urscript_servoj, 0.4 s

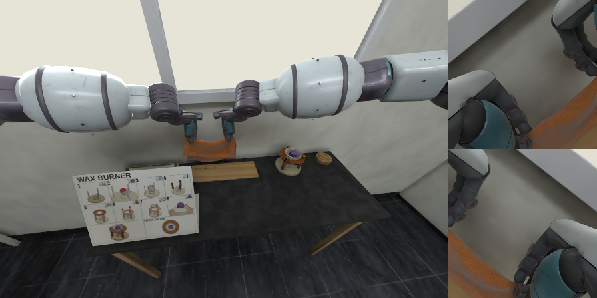R joints 122 42 -113 116 59 -60 76, 687 -76 286, 0 0 -100, 99 17 0, 0, tips 22 52 151, 29 72 154, 6 69 153. L joints 119 44 -109 117 58 -63 74, 683 89 287, 1 0 -100, -99 16 -1, 0, tips 23 -50 152, 29 -71 154, 6 -68 153. Torso joints 531. Base. Head -5 42. Camera 158 -7 694, 74 -6 -67, -9 -100 0
servoj([2.1278, 0.7327, -1.9658, 2.0214, 1.0341, -1.0535, 1.3209]) # right
rq_move(255) # right
set_thumb([0.022, 0.052, 0.151]) # right
set_index([0.029, 0.072, 0.154]) # right
set_middle([0.006, 0.069, 0.153]) # right
servoj([2.0794, 0.7750, -1.9033, 2.0417, 1.0147, -1.1001, 1.2943]) # left
rq_move(255) # left
set_thumb([0.023, -0.050, 0.152]) # left
set_index([0.029, -0.071, 0.154]) # left
set_middle([0.006, -0.068, 0.153]) # left
set_torso([0.531])
set_base([0.000, 0.000, 0.0000])
set_head([-0.0872, 0.7333])

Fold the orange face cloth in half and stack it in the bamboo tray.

servoj([2.1277, 0.7344, -1.9659, 2.0223, 1.0336, -1.0525, 1.3206]) # right
set_thumb([0.024, 0.069, 0.144]) # right
set_index([0.029, 0.056, 0.148]) # right
set_middle([0.006, 0.066, 0.151]) # right
servoj([2.0796, 0.7736, -1.9033, 2.0419, 1.0150, -1.1015, 1.2950]) # left
set_thumb([0.024, -0.070, 0.144]) # left
set_index([0.029, -0.056, 0.149]) # left
set_middle([0.006, -0.064, 0.151]) # left
set_base([0.002, 0.066, 0.0019])
